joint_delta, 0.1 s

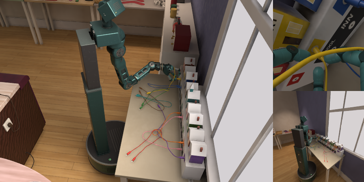R joints -15 6 106 -68 -45 -121, 597 -20 144, 69 -35 -64, -57 28 -77, 24, tips 0 -23 137, 17 10 137, -16 9 136. Torso joints 644. Base. Camera -237 -1268 1309, 26 69 -67, 94 -34 2

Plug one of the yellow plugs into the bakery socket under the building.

R451462558429477534492t500508497i495497496m504498497 B500500499
